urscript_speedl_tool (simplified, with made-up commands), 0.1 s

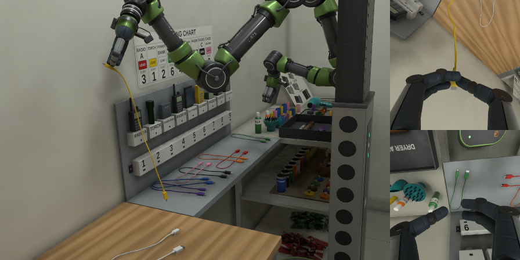R 348 446 2015, -21 97 11, -48 -1 -88, 21, tips 0 -20 130, 12 18 131, -12 18 131. L -253 128 1198, -43 90 -9, 14 -3 -99, 0, tips 0 9 130, 12 0 126, -12 -14 134. Base. Camera 646, -2 27 96, 100 6 0

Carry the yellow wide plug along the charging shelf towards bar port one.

right: speedl(in_tool([0.000, 0.000, 0.000, 0.00, 0.00, 0.00]), a=5)
right: rq_move(212)
right: set_thumb([0.000, 0.000, 0.000])
right: set_index([0.000, 0.000, 0.000])
right: set_middle([0.000, 0.000, 0.000])
left: speedl(in_tool([0.056, 0.071, 0.256, 0.02, 0.29, -0.02]), a=5)
left: rq_move(255)
left: set_thumb([0.000, 0.000, 0.000])
left: set_index([0.000, 0.000, 0.000])
left: set_middle([0.000, -0.002, 0.012])
set_base([0.000, 0.000, 0.00])
